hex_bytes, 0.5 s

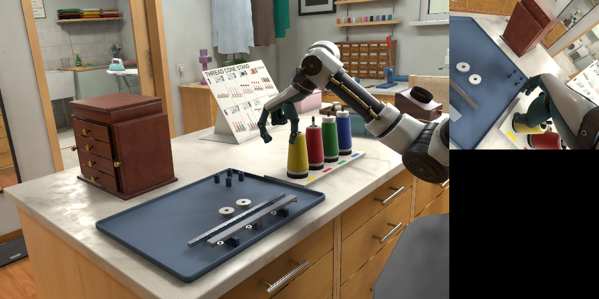R 121 278 981, 0 100 0, -86 0 51, 49, tips 15 15 124, 24 78 125, 7 79 125, -10 40 66, -21 39 59. Base. Camera 416, -2 29 96, 100 7 0

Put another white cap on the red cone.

D3E96697B7F97FF61A7CF800800800800800800800800800800800800800800800800800800
